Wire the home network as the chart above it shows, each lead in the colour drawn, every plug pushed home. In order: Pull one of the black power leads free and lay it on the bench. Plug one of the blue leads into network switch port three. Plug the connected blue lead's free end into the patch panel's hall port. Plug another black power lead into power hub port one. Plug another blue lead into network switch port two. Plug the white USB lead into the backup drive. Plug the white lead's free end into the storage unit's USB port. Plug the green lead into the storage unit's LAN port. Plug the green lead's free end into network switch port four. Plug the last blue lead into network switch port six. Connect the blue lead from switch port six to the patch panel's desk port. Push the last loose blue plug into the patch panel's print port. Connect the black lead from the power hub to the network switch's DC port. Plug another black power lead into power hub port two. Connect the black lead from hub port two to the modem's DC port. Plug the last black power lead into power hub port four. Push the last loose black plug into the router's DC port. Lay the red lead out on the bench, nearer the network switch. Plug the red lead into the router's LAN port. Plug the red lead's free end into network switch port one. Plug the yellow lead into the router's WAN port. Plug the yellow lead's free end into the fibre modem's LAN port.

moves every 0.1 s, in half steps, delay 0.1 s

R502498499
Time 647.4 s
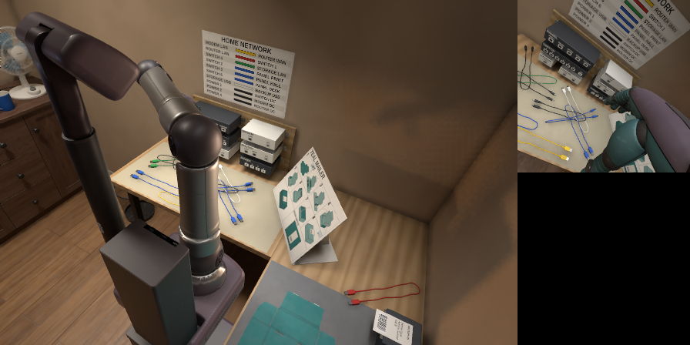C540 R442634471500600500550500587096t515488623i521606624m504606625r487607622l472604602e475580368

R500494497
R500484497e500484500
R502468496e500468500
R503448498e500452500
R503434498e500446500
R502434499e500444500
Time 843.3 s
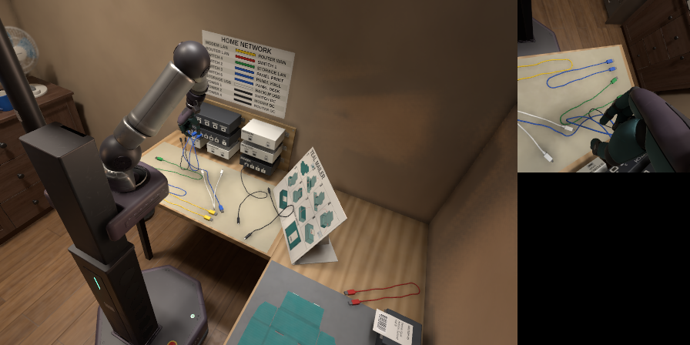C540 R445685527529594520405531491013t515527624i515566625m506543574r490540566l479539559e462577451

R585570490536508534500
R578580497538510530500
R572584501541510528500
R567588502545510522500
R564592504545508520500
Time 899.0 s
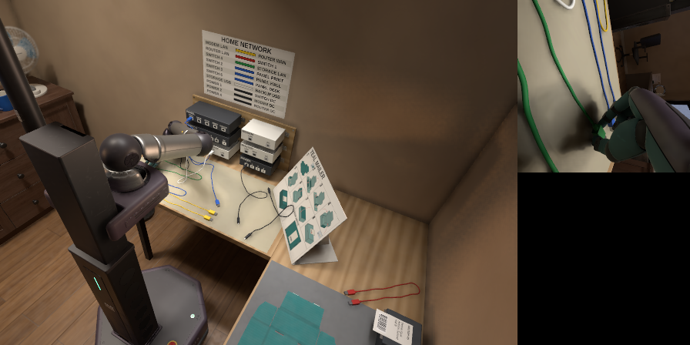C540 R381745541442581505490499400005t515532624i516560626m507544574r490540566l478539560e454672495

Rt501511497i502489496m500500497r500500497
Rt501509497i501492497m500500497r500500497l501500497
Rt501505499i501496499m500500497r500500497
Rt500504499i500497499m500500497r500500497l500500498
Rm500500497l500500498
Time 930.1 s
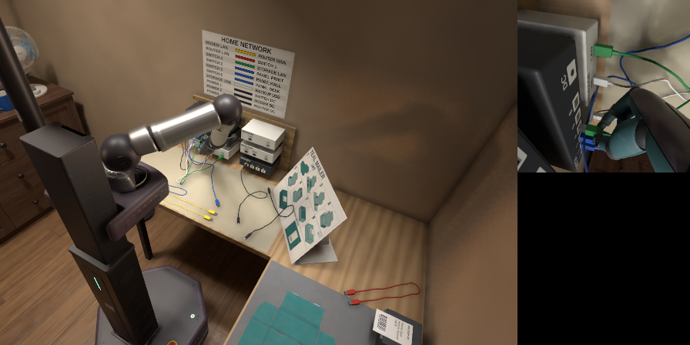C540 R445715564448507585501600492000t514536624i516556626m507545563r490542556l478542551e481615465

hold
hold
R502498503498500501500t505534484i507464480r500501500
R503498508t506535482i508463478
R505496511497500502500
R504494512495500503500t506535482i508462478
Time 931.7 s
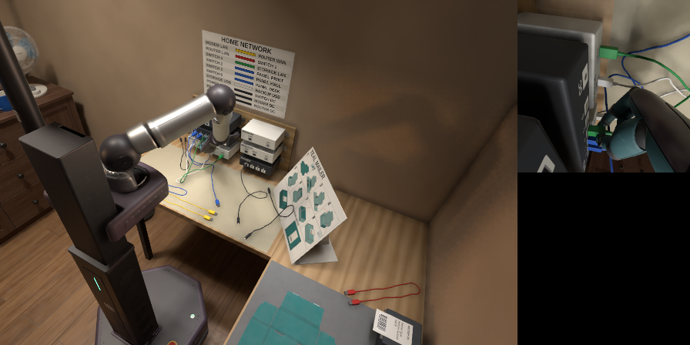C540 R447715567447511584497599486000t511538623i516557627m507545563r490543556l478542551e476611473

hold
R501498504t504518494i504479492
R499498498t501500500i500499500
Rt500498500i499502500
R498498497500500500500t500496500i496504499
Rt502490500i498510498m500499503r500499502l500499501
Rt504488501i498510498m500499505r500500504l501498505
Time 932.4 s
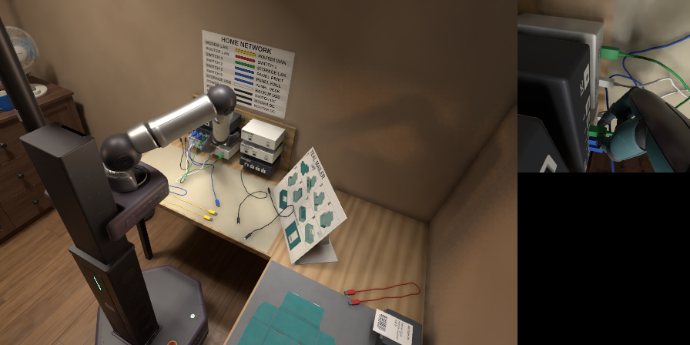C540 R447715567448511585497599486003t510534623i516561627m507545563r490543556l478542551e476610472

Rt504494501i499505499m500499503r500499503l500499503
R501498494m500498505r500498506l501499505
R509496474i500498500m500498504l501499504
R517492447t501501500m500499504r500501503
R511476414491504501500r500500502l500500502
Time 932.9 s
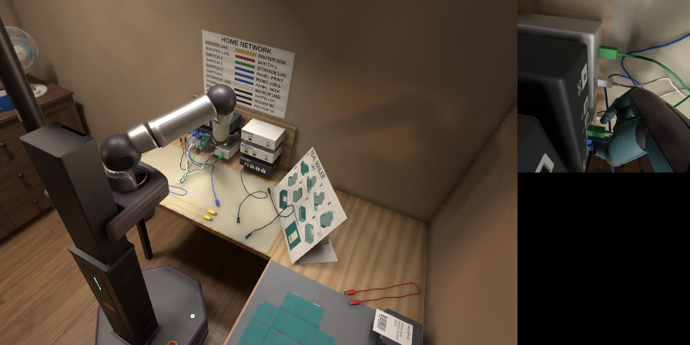C540 R447714565448511585497599486013t514527624i515568625m507542571r490540564l479539558e477610470

R495458394482506503500m499501502r500500502
R472444393470510506500l500500501
R455438400461512507500m500501502
R440440413456514511500
R426446422453514513500
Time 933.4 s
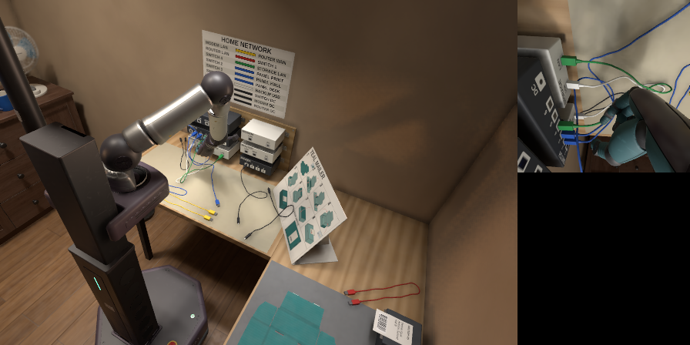C540 R443705544453525584492594467013t515527624i515567625m507543573r490541566l478539559e467588464

R413458434453516513500
R402470446453516513500
R392484460453516513500
R389494473453514516500
R384502481454514518500
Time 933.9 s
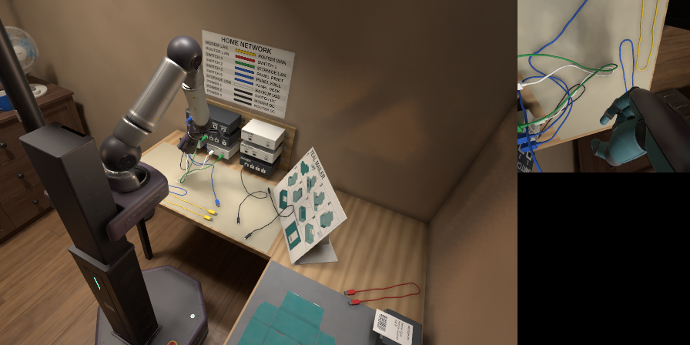C540 R426700533458546578480579443013t515527624i515567625m507543574r490541566l478539559e444573472

R385506485455514519500
R385508485455516519500
R388510485455516519500
R388512485456516521500
R389516487456516521500
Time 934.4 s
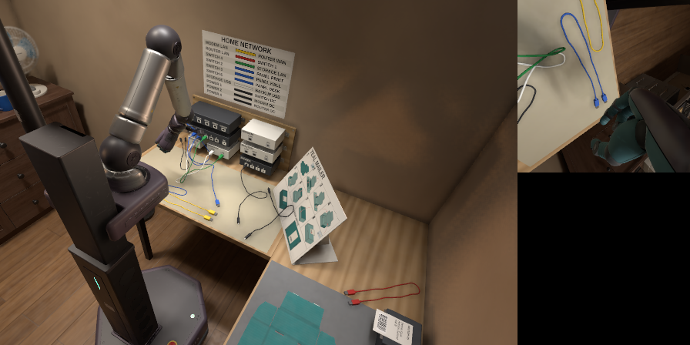C540 R403702530458564565464554424013t515527624i515567625m507543574r490541566l478539559e430573482

R393526489457516522500
R400540489458516524500e487556565
R414560492458514524500e502580577
R429580496459514526500e512600584
R445598502463514523500
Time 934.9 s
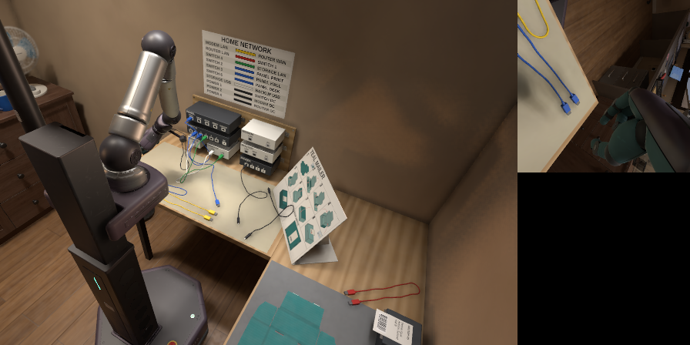C540 R382711528454574549449523417013t515527624i515567625m507543574r490541566l478539559e426585495

R456612504467514523500
R465612502477510516500
R474600501
R484566499
R492534498
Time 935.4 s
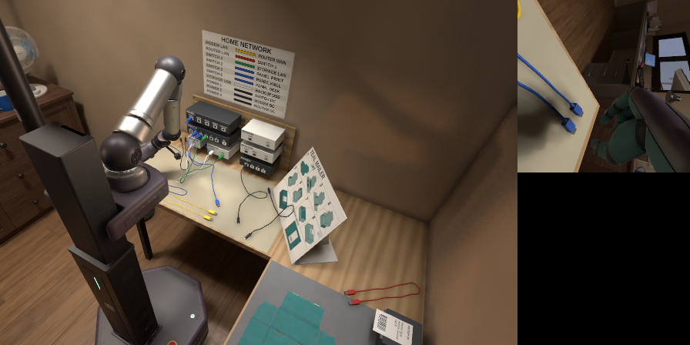C540 R373733528448576538441500419013t515527624i515567625m507543574r490541566l478539559e428608509

hold
R501502497500500500500
hold
hold
R503524501503496505500
R504548502506494508500
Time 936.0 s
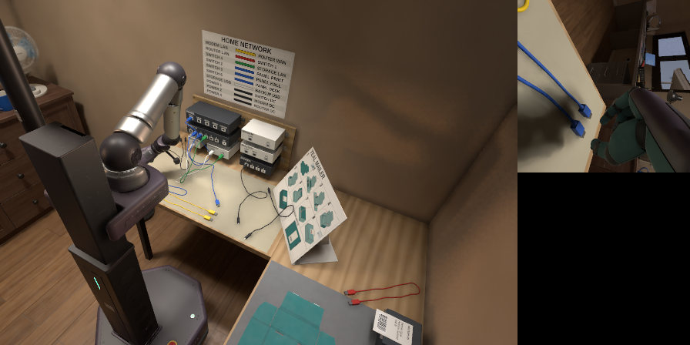C540 R373735528448576538441500419013t515527624i515567625m507543574r490541566l478539559e428610509

R504562502506494508500
R503556501
R501536497
R498518494
hold
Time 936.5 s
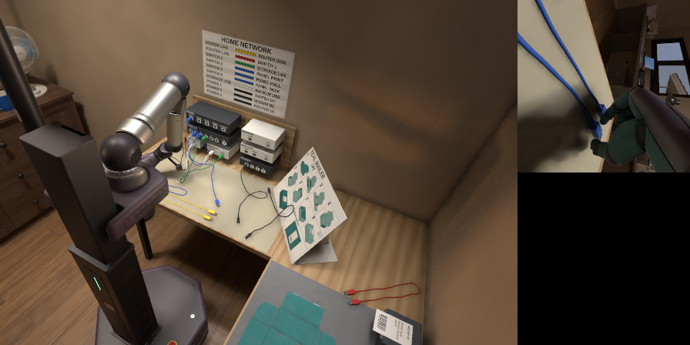C540 R373745529444573538444500417013t515527624i515567625m507543574r490541566l478539559e430621512

hold
hold
hold
Rt500505500i500497501
R501498497
Rt500505500i501495500
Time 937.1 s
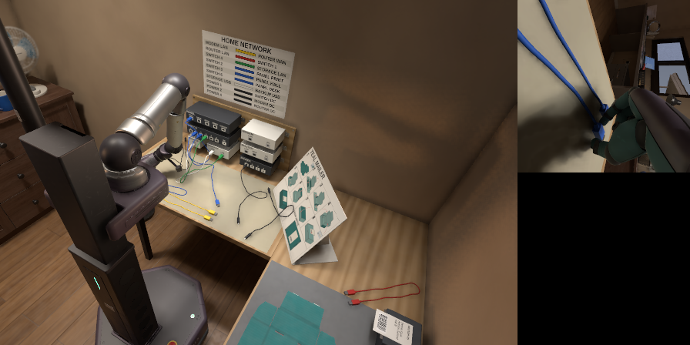C540 R373745529444573538444500417008t515530624i515564626m507543574r490541566l478539559e430621512

Rt500505500i501493500
Rt500504500i501494500
Rt500502499i500497499
Rt501506498i501494497m500500499r500500499l501500499
Rt501510496i501490496m500500497r500500497l501500497
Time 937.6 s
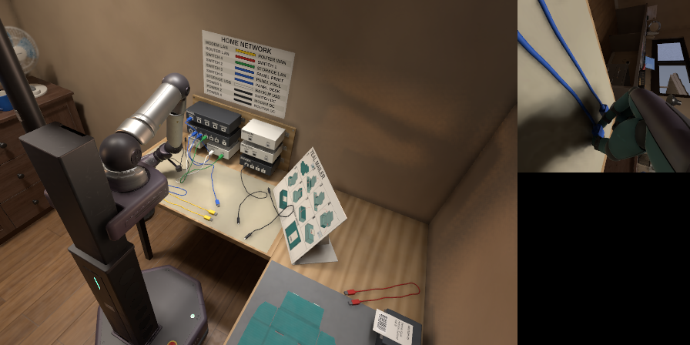C540 R373745529444573538444500417004t515533624i516560625m507543573r490541565l479539559e430621512

R501498497t501506498i501494498
Rt500504499i500496499m500500497r500500497l500500497
Rm500500497r500500497
Rt500505499m500500497l500501498
Ri501496499m500500497r500501498
hold
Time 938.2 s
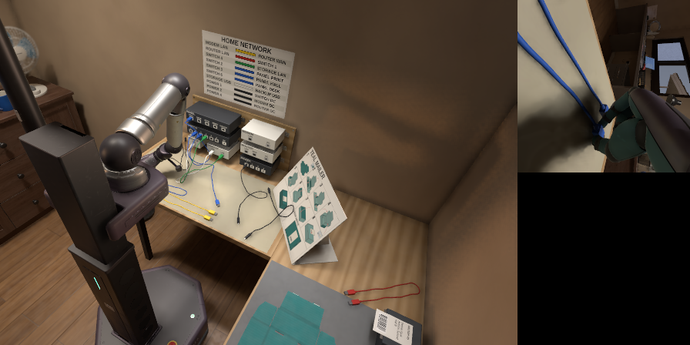C540 R373745529444573538444500417004t515533624i516560626m507543568r490541560l479540555e430621512

hold
hold
hold
R502498496
hold
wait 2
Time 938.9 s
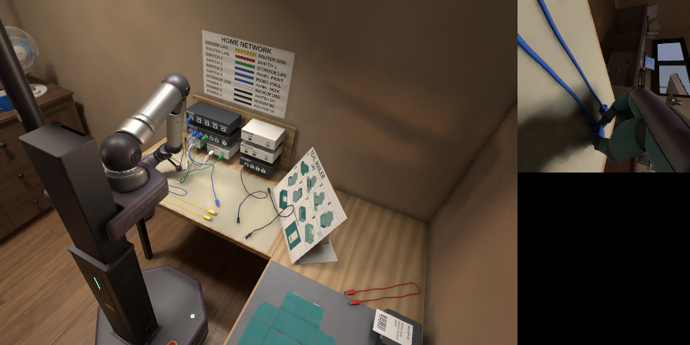C540 R373745528444573538444500417004t515533624i516560626m507543567r490541560l479540554e431621512

hold
R501472497t501508498i501491497m500501500
R503442498500504500500t502511497i502489496m500501498r500501498l500501498
R514408495500512500500t502512496i502488496
R526390489500524500500m500500497r500501497l500501498
R546386485500534500500m500500498
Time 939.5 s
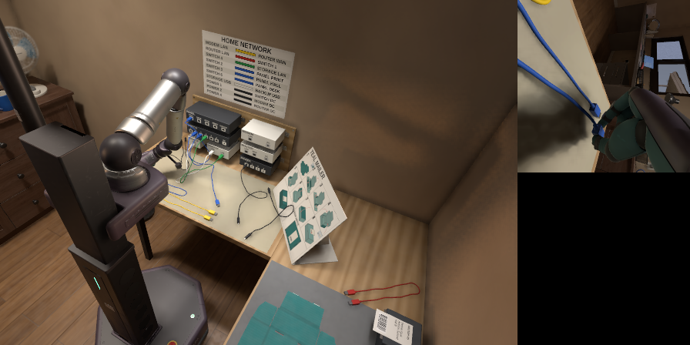C540 R374736528445573540441500419003t515533624i516559625m507545565r490542558l478541552e432609508

R564390480500542500500l500500499
R576396479501546502500
R582400477501548502500
R584404478501550502500
R586406477500550500500
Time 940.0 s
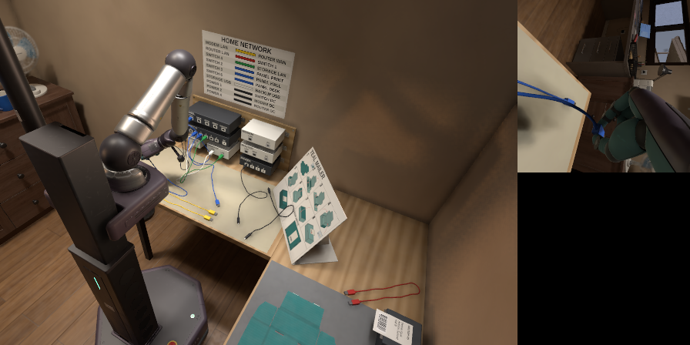C540 R388714526460573555420500441003t516534624i516560625m507544564r490543556l478542551e443588490

R588410480500548500500
R593416484500548500500
R601430495500548500500
R611450506500550500500
R617474521500550500500
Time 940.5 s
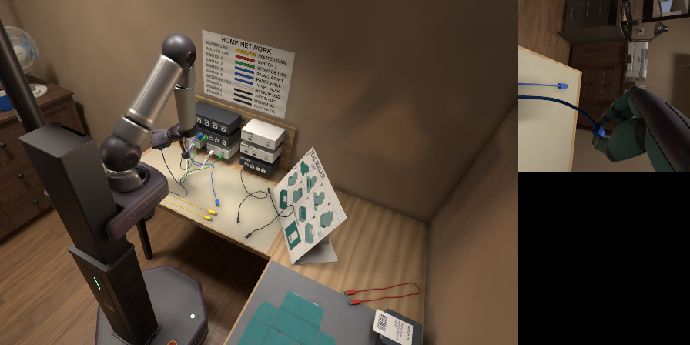C540 R408697523481573565404500471003t516534624i516560625m507544564r490543556l478542551e444573471

R618496530500550500500
R618510537500548500500
R616520541500548500500
R613526543502548499500
R609534548502550499500
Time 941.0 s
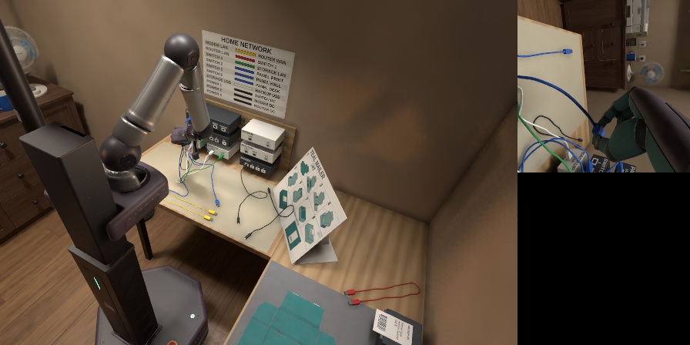C540 R433697530503574568400500505003t516534624i516560625m507544564r490543556l478542551e451575468

R594548559502550499500t502514496i502486495m500501499
R578560570500548500500t502517495i502483494
R560562583500542500500t503519493i503480492
R549556592502534499500t503522492i503478491
R540540589502522499500t503524490i504476489
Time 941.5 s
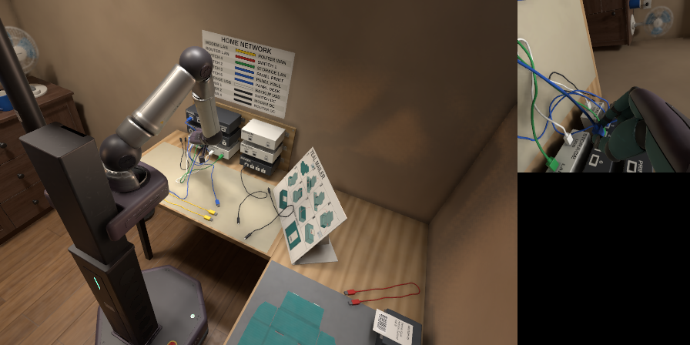C540 R451708544525574563407500537003t516534624i517559625m507545563r490543556l478542551e459587474

R534526576502512499500t503525489i504475488
R521512548
R510504525t503525490
Rt502518494i502481493r499501499
Rt501510497i500488496l500501499
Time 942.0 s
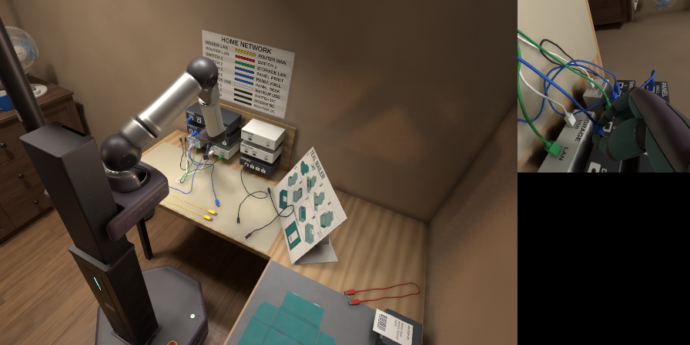C540 R457713556530573561410500544003t516535624i517559625m507545563r490543556l478542551e461592479

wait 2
Ri502488496
hold
R502498499498500501500
R504500502497500502500
R505500504496498505500
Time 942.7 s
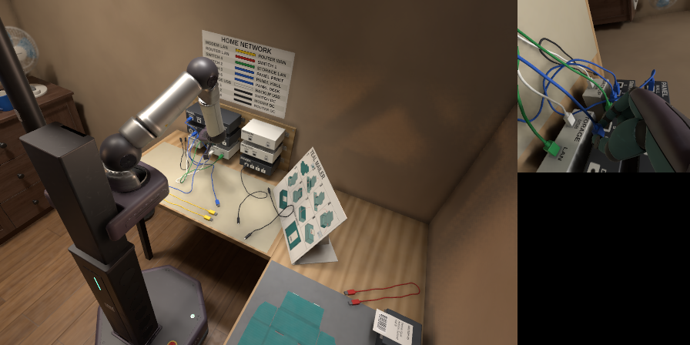C540 R457713556530574561410500544004t516534624i516560625m507545563r489543555l478543550e461592479

R505500507495498506500
R505498507
R503498508
R505498507
R505500507
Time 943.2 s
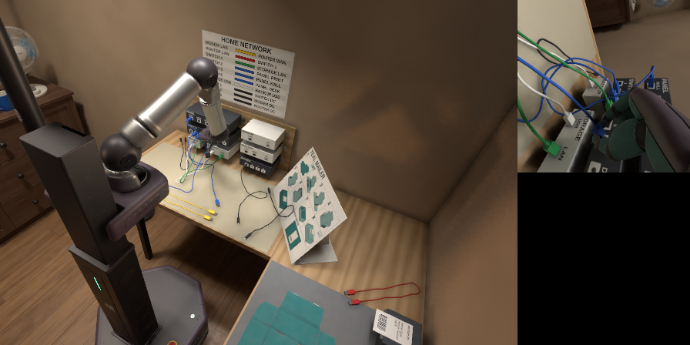C540 R458713558527576559410498543004t516534624i516560625m507545563r489543555l478543550e460593480

R503498505
hold
hold
Rt500513496i502487495l501499500
Rt501516495i503484494
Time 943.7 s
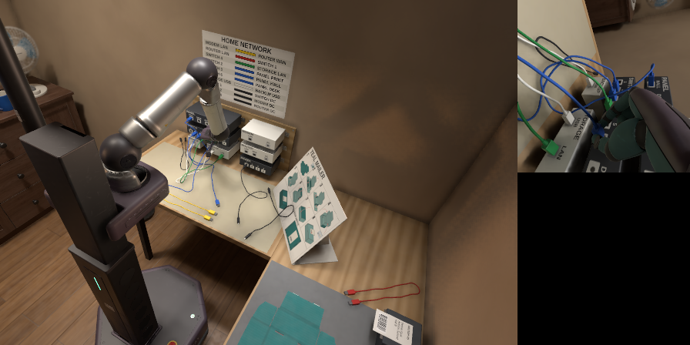C540 R458713559527576559410498543004t516534624i516560625m507545563r489543555l478542550e460593480

Rt501518494i503482493
R503500501500498500500t502527489i505474488
R503500505t503532485i506469484
R507500507500496500500t503534483i507467482
R508500509500494500500t503533484
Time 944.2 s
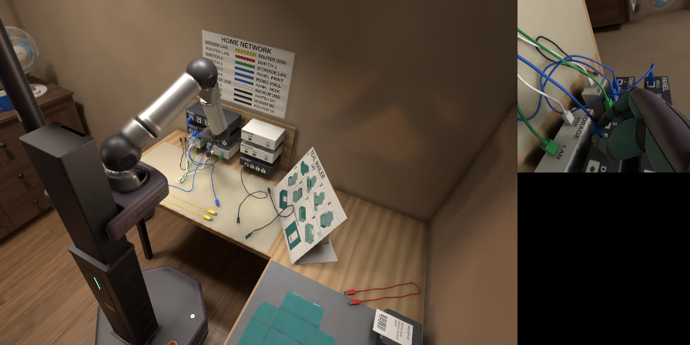C540 R459713559527576559410498543002t516535624i516559625m507545563r489543556l478542550e460593481

R508500509500492500500
R508500509500492500500
R510498510502492499500
R512498514
R511498516502496499500
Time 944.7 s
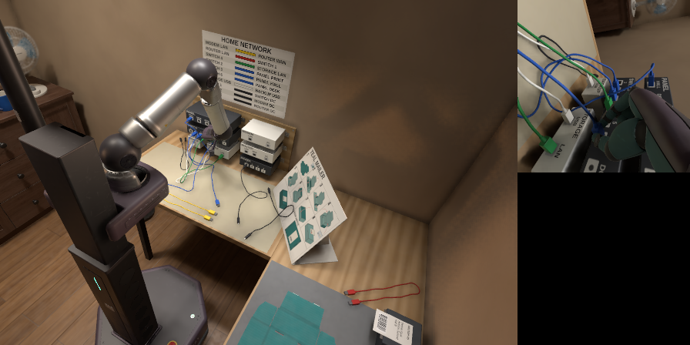C540 R459713560523576560407498538002t517535624i516559625m507545563r489543556l478542550e460595482

R513500518
R511500516
hold
Rt500532485i507466482
hold
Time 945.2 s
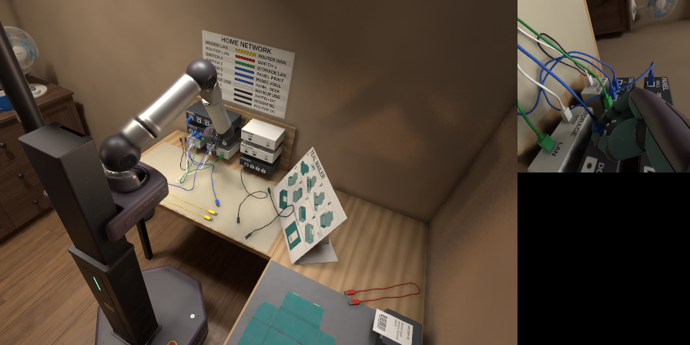C540 R460713561522576561407498536002t518536624i516560625m507545563r489543556l478542550e460595482

hold
R505500504t499517494i503481493
R501500497t501500500i500499500
Rt500498500i500502500
R501498497t500496500i500504500
Rt499493500i500505499m500500502r500499502l500499501
Rt498494500i500505499m500498506r501496504l501498505
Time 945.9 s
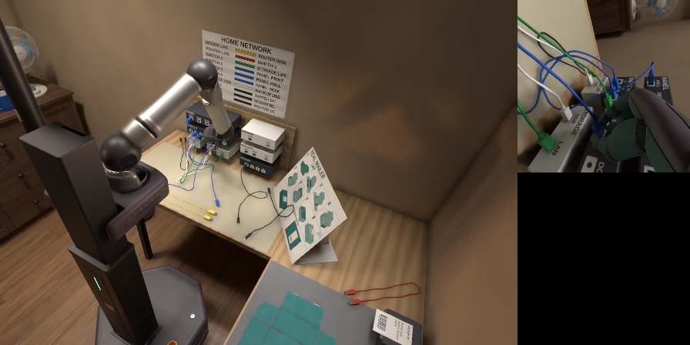C540 R460713561523576561407498537007t518532624i516564626m507545563r489543556l478542551e460595482

Rt498496500i500502500m499499506r500499505l500499504
R497496495t498499500m499500506r500499503l501498504
R493480483m500500506r500501504l501499504
R485460464500498500500i499499500m500499504l501499504
R466442443500490500500m500499503r500501503l500501503
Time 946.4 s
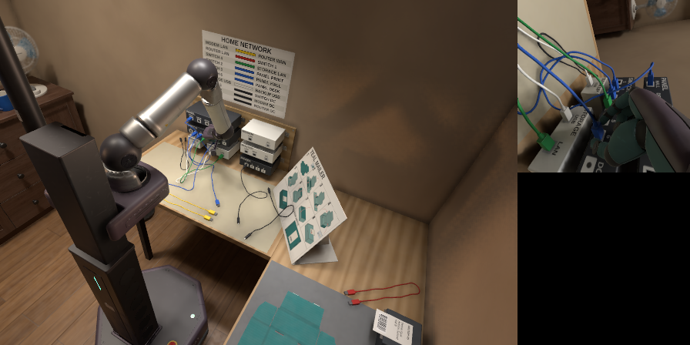C540 R460711560523576561407498537013t516527624i516567625m506544572r490541562l479539557e459592480

R447438427500482500500r500500502l500500501
R435444424500470500500l500500501
R430454427500460500500r500499501
R430466434500454500500r500499501
R428474438500450500500
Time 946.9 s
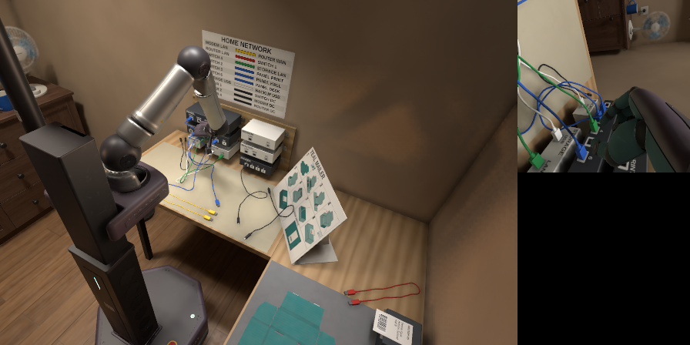C540 R448700547513575564402499521012t516527624i515567625m506543574r490541565l478539560e454580473

R424480443500450500500
R420486448500450500500
R416494453500450500500
R415500459500450500500
R413508463501450502500
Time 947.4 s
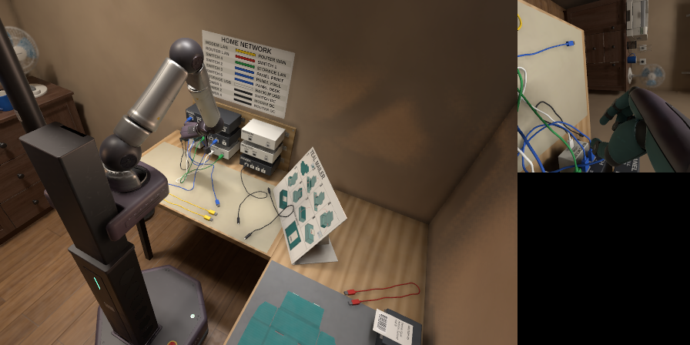C540 R432697536490575565401499486012t516527624i515567625m506543574r490540566l478539560e449577473

R412514468501450502500
R410518472503450501500
R412520476502450499500
R411520477502450499500
R412520476500452500500
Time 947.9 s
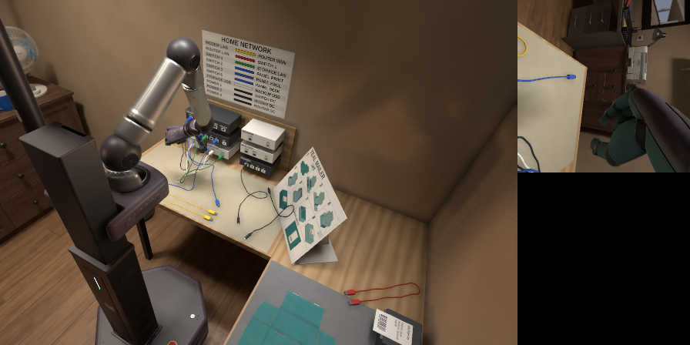C540 R413700530468574559412500453012t516527624i515567625m506543574r490540566l478539560e446580480

R410520475501452502500
R410522475501450502500
R411524477501450502500
R415528479500450500500
R419538481500452500500
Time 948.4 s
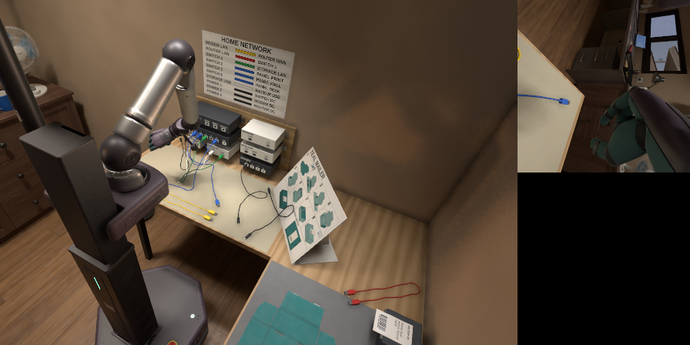C540 R394705525449574545433500425012t516527624i515567625m506543574r490540566l478539560e439585490

R423548483500452500500
R429560486501452502500
R439572489501452502500
R445588492501454502500
R452600494501458502500
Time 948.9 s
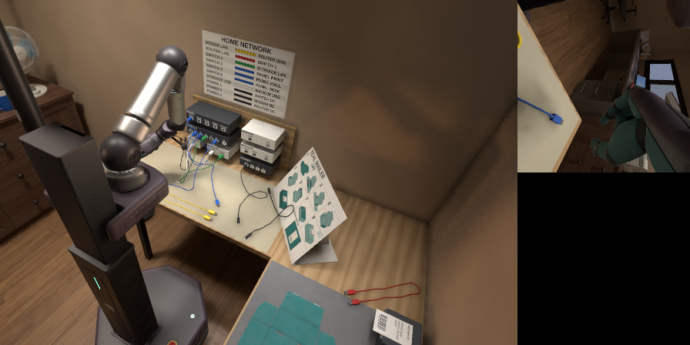C540 R379716522437573525462500407012t516527624i515567625m506543574r490540566l478539560e430598503

R457602494500470500500
R464592493502482499500
R477562494
hold
hold
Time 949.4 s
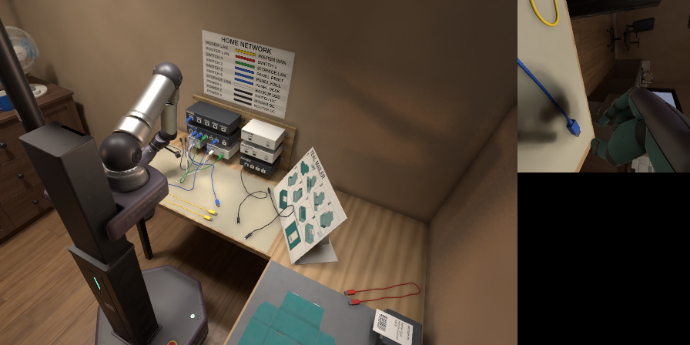C540 R371734520433573514479500402012t516527624i515567625m506543574r490540566l478539560e424613512

hold
R501500497
hold
R501512497
R499536496500502500500e508536509
R499554496
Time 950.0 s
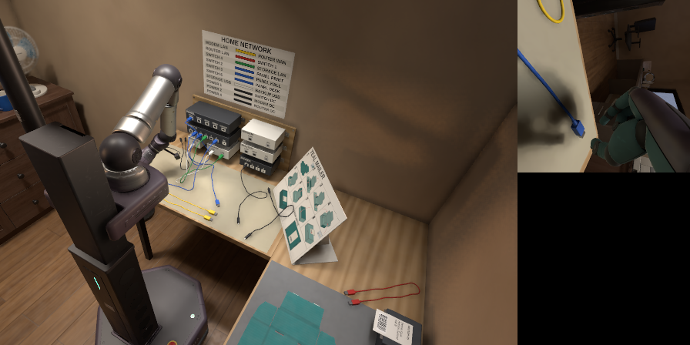C540 R371737520434573515479500402012t516527624i515567625m506543574r490540566l478539560e424615512

R499560496
R499546498
hold
R501510497
hold
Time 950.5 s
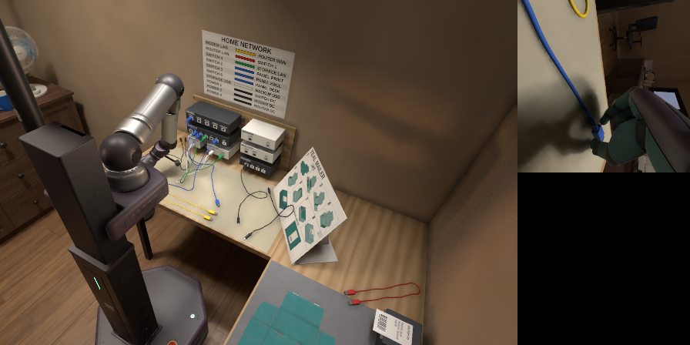C540 R370745520434573515478500402012t515527624i515567625m506543574r490540566l478539560e424623514

hold
Rt500500501
Rt500503501i501495500
Rt500504500
R499496498t500506500i500495500
Rt500506500i500494500
Ri500494500
